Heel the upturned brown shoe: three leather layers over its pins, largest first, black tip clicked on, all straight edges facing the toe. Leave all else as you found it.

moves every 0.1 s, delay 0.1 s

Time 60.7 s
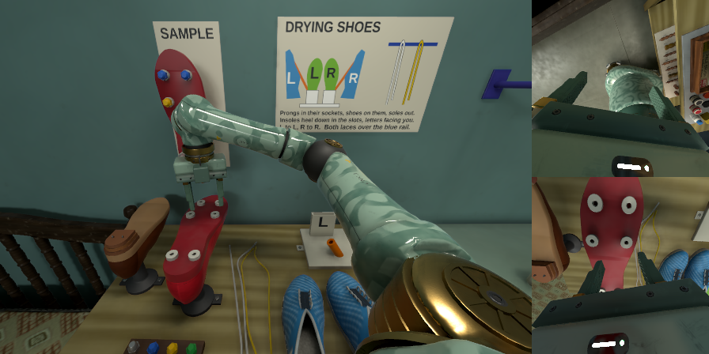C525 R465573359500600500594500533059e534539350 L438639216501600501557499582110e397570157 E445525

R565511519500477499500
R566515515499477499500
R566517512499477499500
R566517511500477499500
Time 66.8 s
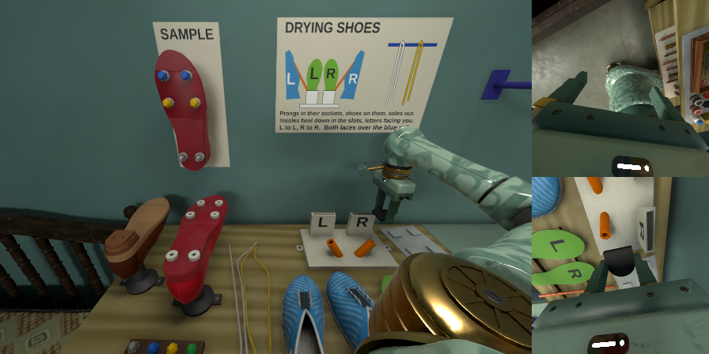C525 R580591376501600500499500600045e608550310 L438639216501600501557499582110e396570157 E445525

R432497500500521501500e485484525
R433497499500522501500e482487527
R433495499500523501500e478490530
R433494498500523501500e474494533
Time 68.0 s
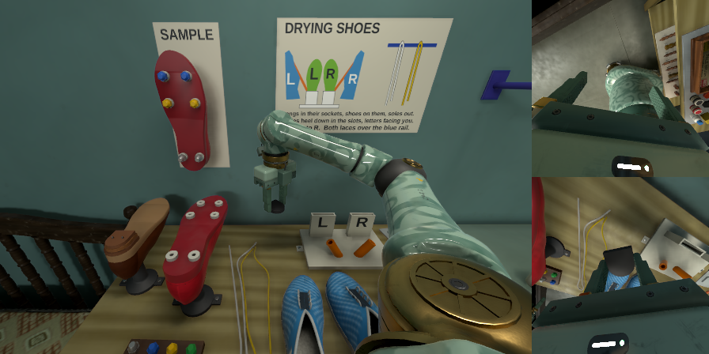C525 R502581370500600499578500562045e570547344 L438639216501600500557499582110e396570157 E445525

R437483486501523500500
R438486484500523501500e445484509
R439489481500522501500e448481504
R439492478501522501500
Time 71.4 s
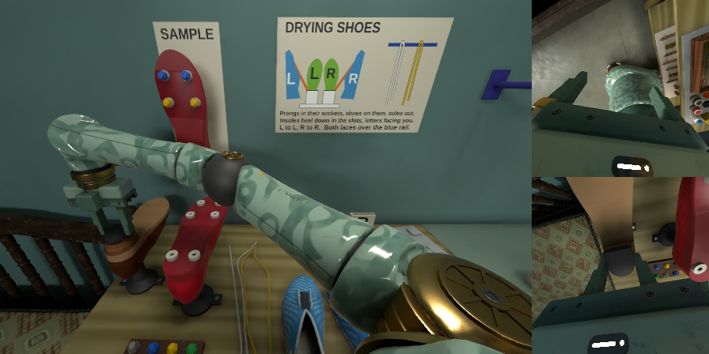C525 R413580340500600500600500502045e484539328 L438639216501600501557499582110e397570157 E445525

R500505500
R501504501
hold
R501503500500500499500
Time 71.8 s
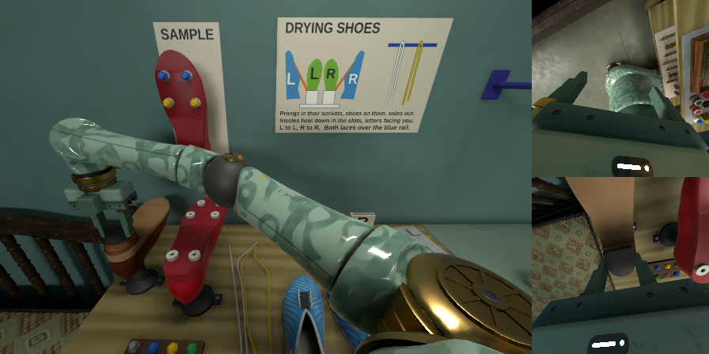C525 R413582340499600500600501502045e484540329 L438639216501600501557499582110e396570157 E445525

hold
hold
R501506500
R501509501
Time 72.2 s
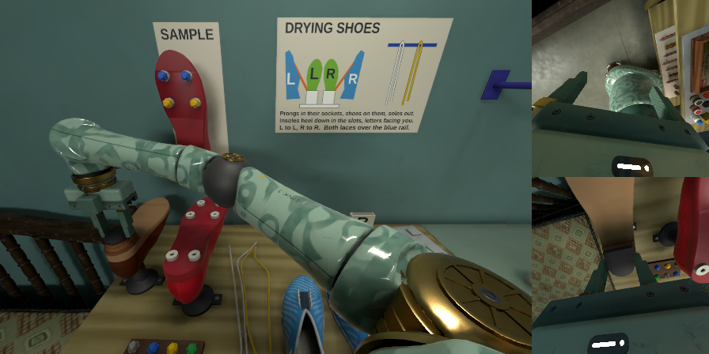C525 R413582340499600500600501502045e484540329 L438639216501600501557499582110e396570157 E445525

R501512501
R501515501
R501518501
R501521501
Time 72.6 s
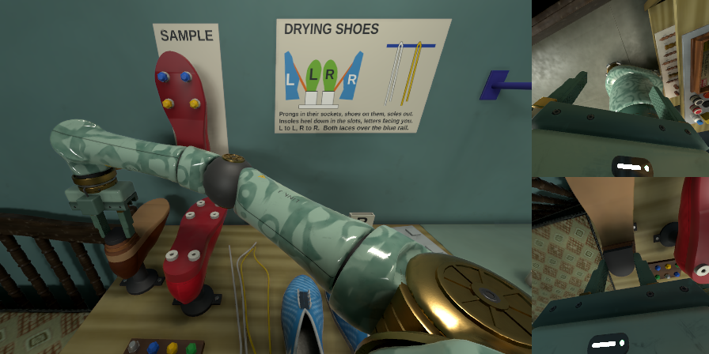C525 R413582340499600501600501502045e484540329 L438639216501600501557499582110e396571158 E445525

hold
R501520501
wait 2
R501511501
R501503501
R501500501
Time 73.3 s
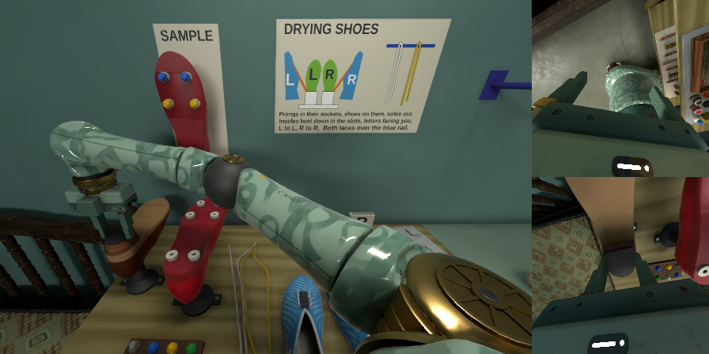C525 R413583340499600501600501502045e484541329 L438639216501600501557499582110e396571158 E445525

R501498501
hold
hold
R501497501
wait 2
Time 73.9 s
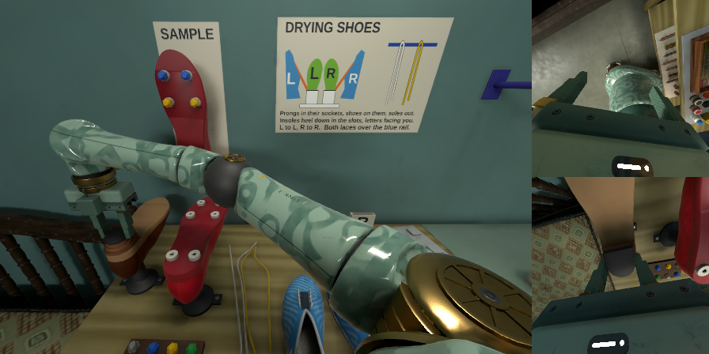C525 R413582340499600500600501502045e484540329 L438639216501600501557499582110e397570157 E445525

R501498501500500499513
R501499501
hold
hold
R501500499
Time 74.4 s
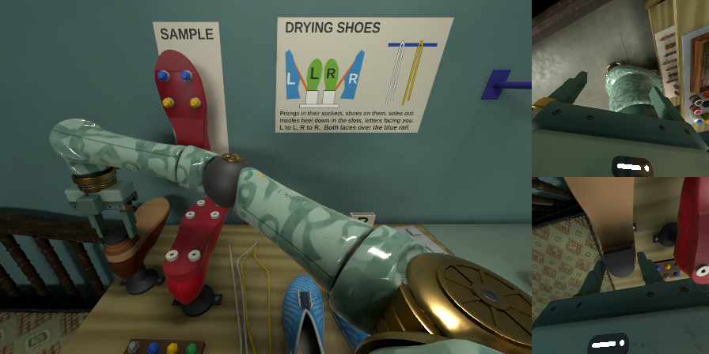C525 R413582340500600500600500502058e484540328 L438639216501600501557499582110e397570157 E445525

hold
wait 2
R500495500
R500488499500499500532
R501479498
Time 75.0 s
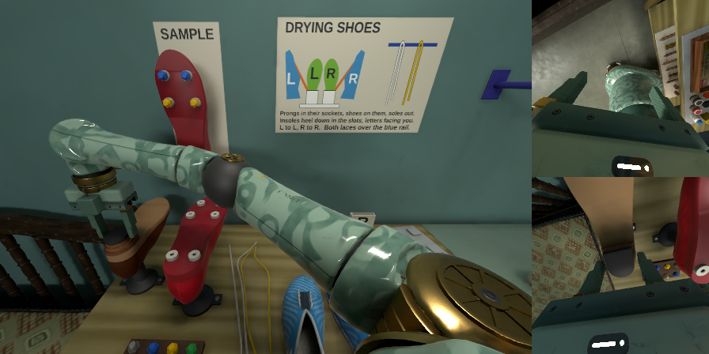C525 R413581340500600500600500502063e484539328 L438639216501600500557499582110e397570157 E445525

R501472496500500500500
R501469492
R501469487
R501472483
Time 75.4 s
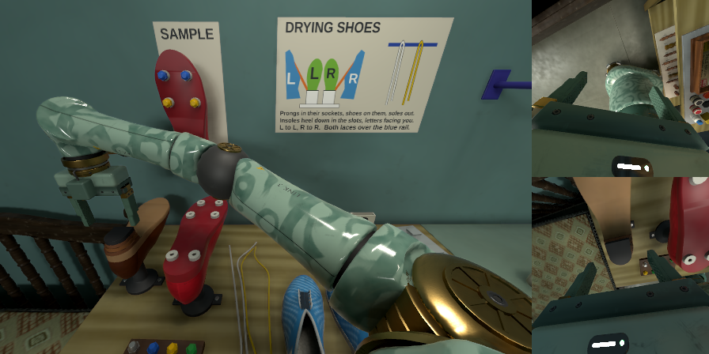C525 R413571338500600500600500502090e483534326 L438639216501600501557499582110e397570157 E445525

R500475480
R500479479
R501482480
R501487484
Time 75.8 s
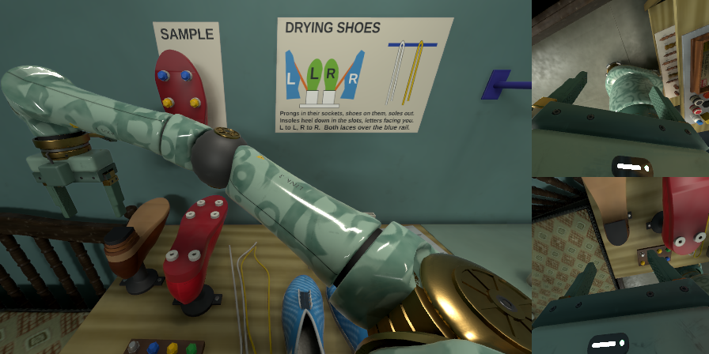C525 R414560330500600500600500502090e483526323 L438639216501600501557499582110e397570157 E445525

R501492490
R501497495
hold
hold
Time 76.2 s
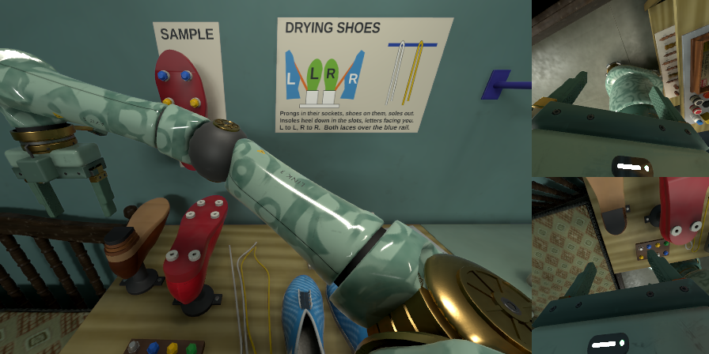C525 R414557326500600500600500502090e483524323 L438639216501600501557499582110e397570157 E445525

R500499500
hold
hold
hold
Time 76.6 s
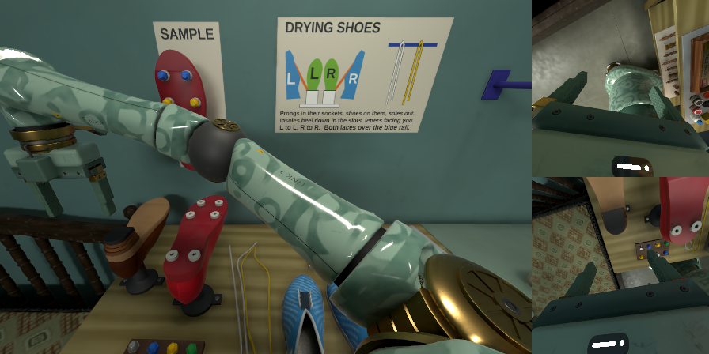C525 R414557326500600500600500502090e483524322 L438639216501600501557499582110e397570157 E445525

hold
hold
hold
hold
